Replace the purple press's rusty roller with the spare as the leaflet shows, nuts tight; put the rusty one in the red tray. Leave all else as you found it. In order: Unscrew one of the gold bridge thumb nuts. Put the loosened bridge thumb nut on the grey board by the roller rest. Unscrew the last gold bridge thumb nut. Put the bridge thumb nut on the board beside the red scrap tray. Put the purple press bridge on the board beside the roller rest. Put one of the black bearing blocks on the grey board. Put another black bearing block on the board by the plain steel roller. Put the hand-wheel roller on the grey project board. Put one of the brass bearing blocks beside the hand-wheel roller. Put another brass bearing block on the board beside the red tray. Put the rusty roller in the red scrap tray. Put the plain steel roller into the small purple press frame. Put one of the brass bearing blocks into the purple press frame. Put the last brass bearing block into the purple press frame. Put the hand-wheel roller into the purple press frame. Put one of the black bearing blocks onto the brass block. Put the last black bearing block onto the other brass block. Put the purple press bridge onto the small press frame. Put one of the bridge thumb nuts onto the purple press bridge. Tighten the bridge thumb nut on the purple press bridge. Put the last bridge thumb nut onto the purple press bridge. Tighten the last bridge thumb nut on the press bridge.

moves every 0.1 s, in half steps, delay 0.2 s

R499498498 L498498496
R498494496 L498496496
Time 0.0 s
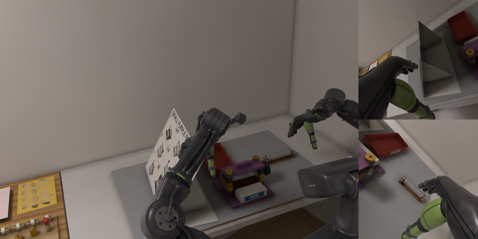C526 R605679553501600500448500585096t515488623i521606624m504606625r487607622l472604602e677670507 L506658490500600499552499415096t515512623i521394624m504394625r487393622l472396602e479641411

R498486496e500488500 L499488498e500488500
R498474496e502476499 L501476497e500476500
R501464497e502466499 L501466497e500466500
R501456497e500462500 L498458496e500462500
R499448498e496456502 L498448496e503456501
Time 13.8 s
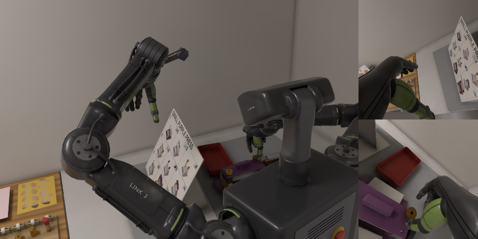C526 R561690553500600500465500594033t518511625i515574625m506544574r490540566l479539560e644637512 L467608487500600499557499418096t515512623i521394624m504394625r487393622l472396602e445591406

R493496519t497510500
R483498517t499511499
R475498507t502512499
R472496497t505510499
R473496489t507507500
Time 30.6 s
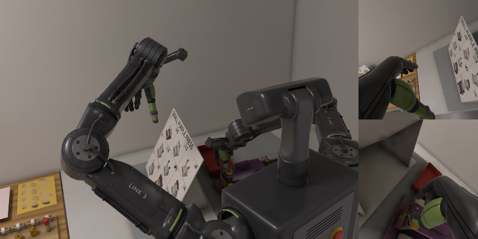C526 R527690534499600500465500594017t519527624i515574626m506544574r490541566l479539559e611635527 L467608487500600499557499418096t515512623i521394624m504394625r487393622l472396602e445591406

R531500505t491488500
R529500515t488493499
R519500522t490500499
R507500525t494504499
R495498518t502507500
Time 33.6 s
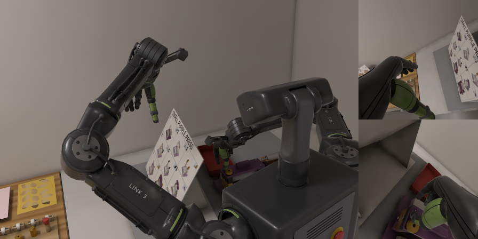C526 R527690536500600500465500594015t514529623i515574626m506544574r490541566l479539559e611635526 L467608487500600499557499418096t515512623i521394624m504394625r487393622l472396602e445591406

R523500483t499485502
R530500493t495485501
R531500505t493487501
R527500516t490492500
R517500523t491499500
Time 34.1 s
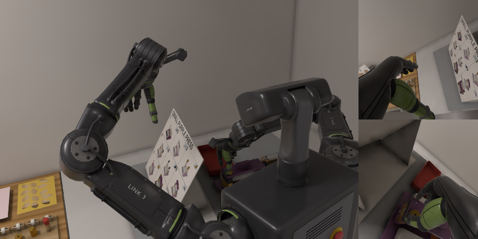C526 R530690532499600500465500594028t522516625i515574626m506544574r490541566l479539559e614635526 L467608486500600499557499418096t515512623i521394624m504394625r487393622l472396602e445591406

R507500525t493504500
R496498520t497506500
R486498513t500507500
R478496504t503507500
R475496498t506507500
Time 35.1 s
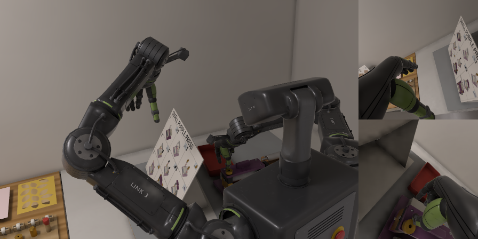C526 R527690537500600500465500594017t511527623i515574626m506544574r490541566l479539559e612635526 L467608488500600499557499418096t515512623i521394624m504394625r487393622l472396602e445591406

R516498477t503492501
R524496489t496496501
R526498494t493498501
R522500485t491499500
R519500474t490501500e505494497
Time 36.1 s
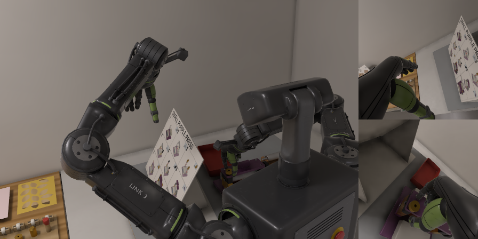C526 R533690528500600500465500594025t513519625i515574626m506544574r490541566l479539559e615634525 L467608487500600499557499418096t515512623i521394624m504394625r487393622l472396602e445591406

R493498514
R490498527
R500498524
R511496519
R512498521t499507499
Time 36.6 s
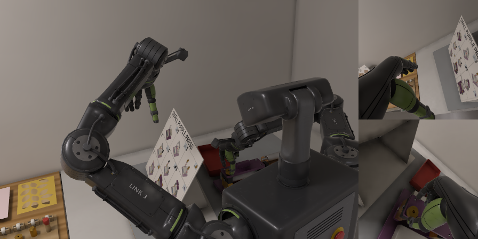C526 R531690532500600499465501594029t515514625i515574626m506544574r490541566l479539559e615634526 L467608487500600499557499418096t515512623i521394624m504394625r487393622l472396602e445591406

R506498526t499509499
R496498524t500512499
R484498518t502513499
R477496507
R474496497t505508499
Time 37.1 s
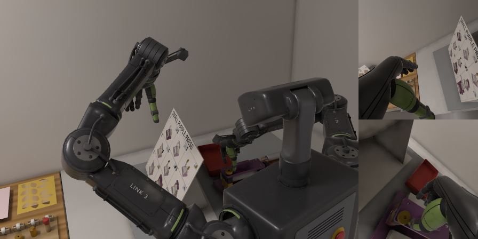C526 R533690538500600499465501594027t512517624i515574626m506544574r490541566l479539559e618635525 L467608487500600499557499418096t515512623i521394624m504394625r487393622l472396602e445591407

R476498487t505503500
R480498481t503499500
R488498479t501495501
R498498477t499493501
R508498479t499493501
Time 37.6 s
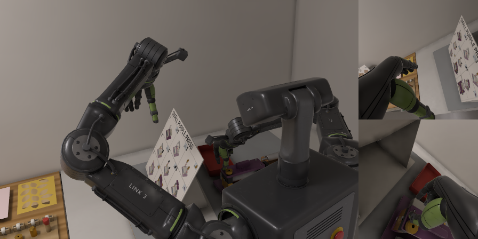C526 R527690536500600500465500594018t517526623i515574626m506544574r490541566l479539559e612635526 L467608487500600499557499418096t515512623i521394624m504394625r487393622l472396602e445591406

R517498479t498491501
R525498486t496489501
R531500495t493488501
R531500505t491489501
R529500515t487493500
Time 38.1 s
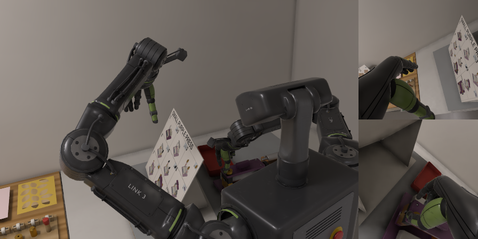C526 R528689532499600500465500594021t523523624i515574626m506544574r490541566l479539559e612635526 L466608487500600499557499418096t515512623i521394624m504394625r487393622l472396602e445591406

R520500524t489500499
R507500525t492504499
R494500520t500506500
R486498513t504506500
R479496503t505505500
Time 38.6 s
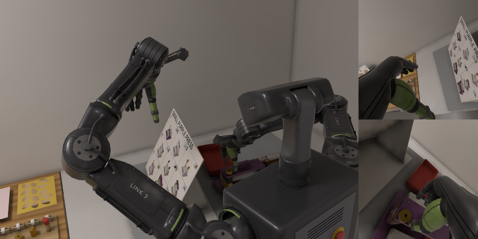C526 R533690537500600500465500594030t509513624i515574626m506544574r490541566l479539559e618635525 L467608487500600499557499418096t515512623i521394624m504394625r487393622l472396602e445591406

R476496496t506504500
R474496488t508504501
R475496481t511502501
R481496474t513498501
R491498471t511494501
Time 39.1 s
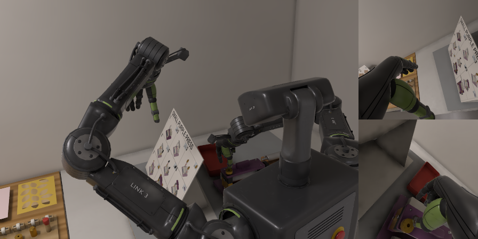C526 R529690538500600500465500594019t508524623i515574626m506544574r490541566l479539559e613635526 L468608487500600499557499418096t515512623i521394624m504394625r487393622l472396602e445591406

R505498473t507491501e500492500
R517498479t501493501
R524498489t496497500
R525498497t493499500
R523498507t492500500
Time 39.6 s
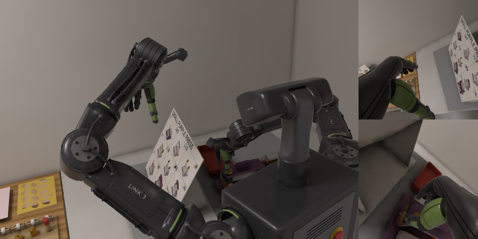C526 R528689532500600500465500594025t522519625i515574626m506544574r490541566l479539559e612634526 L467608487500600499557499418096t515512623i521394624m504394625r487393622l472396602e445591406

R523498516t490502500
R517498523502500499500t489505499
R508498527t490509499
R497498526t495511499
R486496518t500510499
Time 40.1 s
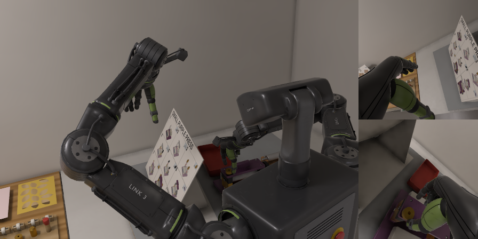C526 R533690535500600500465500594031t512512625i515574626m506544574r490541566l479539559e617634525 L467608487500600499557499418096t515512623i521394624m504394625r487393622l472396602e445591406

R478496506t504502500
R476496496t505498501
R477496489t504497501
R480498481t506496501
R486498475t506494501
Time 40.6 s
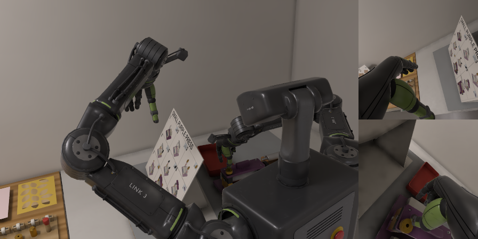C526 R529689539500600500465500594020t510524624i515574626m506544574r490541566l479539559e614634526 L467608487500600499557499418096t515512623i521394624m504394625r487393622l472396602e445591406

R495500471t506492501
R507500472t504490501
R517500474t501488501
R525500486t497488501
R529500495t495490501
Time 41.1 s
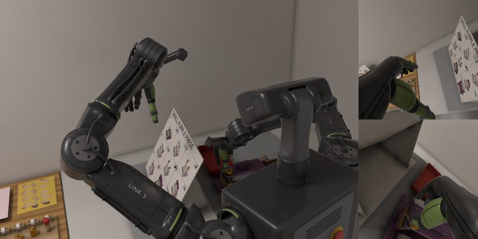C526 R527689533500600500465499594020t521523624i515574626m506544574r490541566l479539559e611634527 L467608487500600499557499418096t515512623i521394624m504394625r487393622l472396602e445591406

R528500507t493494500
R522500514t494500500
R514498520t496504499
R503498521t498506499
R492498517t499507499
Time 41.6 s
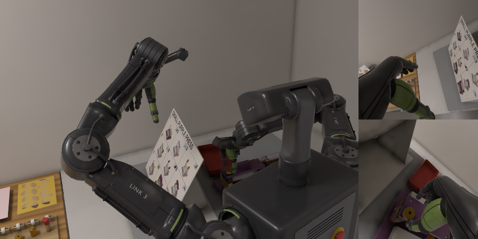C526 R533689534500600500465500594033t514511625i515574626m506544574r490541566l479539559e617635525 L467608487500600499557499418096t515512623i521394624m504394625r487393622l472396602e445591406

R485498511t501506500
R479498503t503506500
R477498498t504504500
R476498487t506501501
R479498479
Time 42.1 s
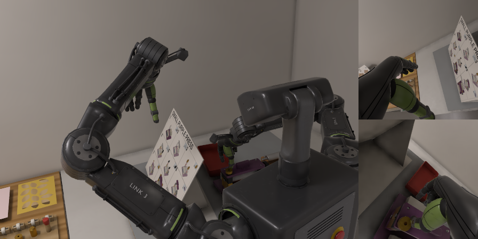C526 R530689539500600500465500594022t510521624i515574626m506544574r490541566l479539559e616635525 L467608487500600499557499418096t515512623i521394624m504394625r487393622l472396602e445591406

R488498475t504495501
R499498474t502494501
R509498476t500492501
R516498482t498494501
R523498492t497495500
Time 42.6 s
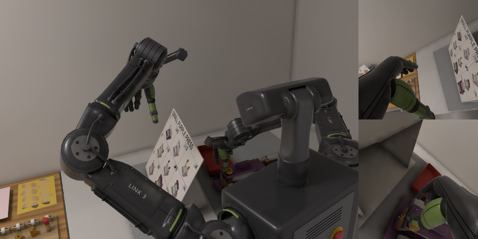C526 R526689534500600500465500594022t519522624i515574626m506544574r490541566l479539559e611634527 L467608487500600499557499418096t515512623i521394624m504394625r487393622l472396602e445591406

R526500494t495497500
R524500485t494500499
R519498474t495503499
R510498478t498503500
Rt501503500
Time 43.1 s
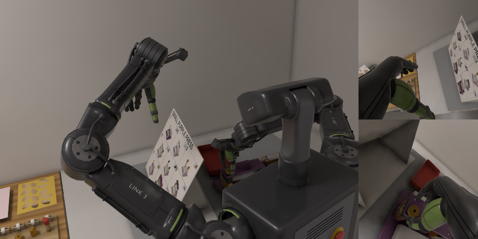C526 R532689530500600500465500594028t515516625i515574626m506544574r490541566l479539559e615635526 L467608487500600499557499418096t515512623i521394624m504394625r487393622l472396602e445591406

hold
hold
R499498498500516500500t500505500i499496500e482490504
R499500498500532500500t500511500i500490500
R501500497500546500500t500512500i500487500
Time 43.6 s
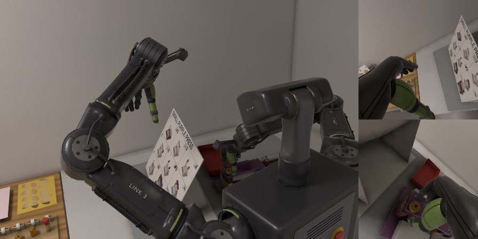C526 R533689528500600500467500594025t515519624i515574626m506544574r490541566l479539559e615635526 L467608487500600499557499418096t515512623i521394624m504394625r487393622l472396602e445591406

R501498497500550500500t500511500i500493500
R499498498500534500500t500501500i500494500
Rt500502499i501494498r500500499
Rt501506498i502489497m500500497r500500497l500500498
Rt502511497i502488496l500500497
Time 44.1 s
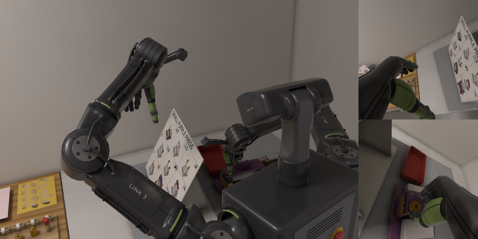C526 R532690528500600500501500600011t515528625i515565626m506543574r490541566l479539559e605634527 L467608487500600499557499418096t515512623i521394624m504394625r487393622l472396602e445591406

Rm500500497r500500497
Rt501513496i502488496m500500497r500500497l501500497
R501498497500494500500m500500497r500500497
R501498497500464500500t501512497i502487496m500500497r500500497l501501498
R501496497500432500500m500500497r500500497l500500498
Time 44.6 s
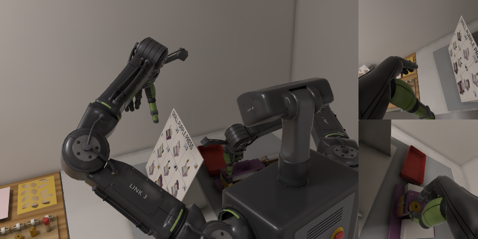C526 R532690528500600500500500600009t515529624i515563626m506544570r490540562l479539556e604634527 L467608487500600499557499418096t515512623i521394624m504394625r487393622l472396602e445591406

R501496497500418500500
R501496497500416500500m500500497r500501497l500500498
R501496497501416502500
R501494497501420502500m500500497l500501499
R501492497501440502500
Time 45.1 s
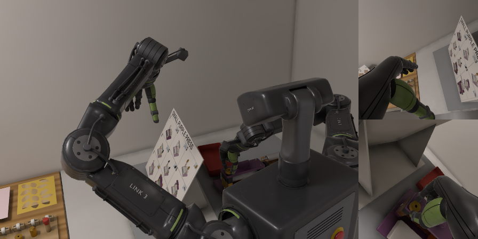C526 R532690528501600500439501580009t515529624i515563626m507544566r490541558l479540553e620635524 L467608487500600499557499418096t515512623i521394624m504394625r487393622l472396602e445591406

R501490497501462502500m500501498r499501499l500501499e520496491
R501488497e509492496
R499488498498502501500e500494500
Rr500501499l500501499e498494501
hold
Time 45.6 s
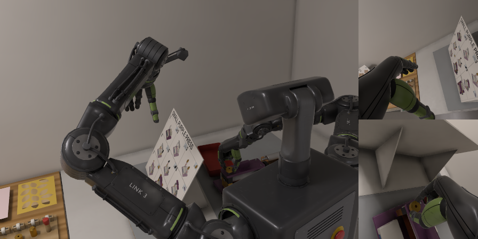C526 R533688528500600500414500550010t515529624i515563626m507545563r490542557l478541551e630635520 L467608487500600499557499418096t515512623i521394624m504394625r487393622l472396602e445591406

R499496498
hold
R501494497
R501478497
R502460499
R505462511502506499500
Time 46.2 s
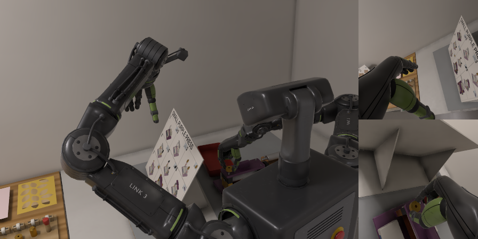C526 R532687528500600500415500552010t515529624i515563626m507545563r490543556l478542550e630634520 L467608487500600499557499418096t515512623i521394624m504394625r487393622l472396602e445591406

R511476528502512499500
R521490554500522500500
R528498579500532500500
R533502590500536500500
R533510590500536500500
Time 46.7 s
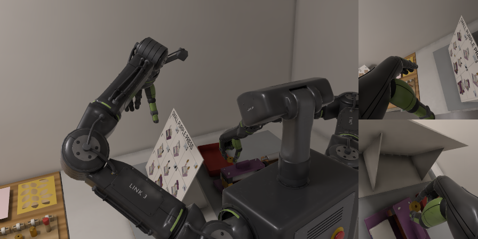C526 R535680535500600500420500560010t515529624i515563626m507545563r490543556l478542550e631632519 L467608487500600499557499418096t515512623i521394624m504394625r487393622l472396602e445591406

R531532580500534500500
R528556573502530499500
R525568568502528499500
R523574564503526501500
R521576559503524501500
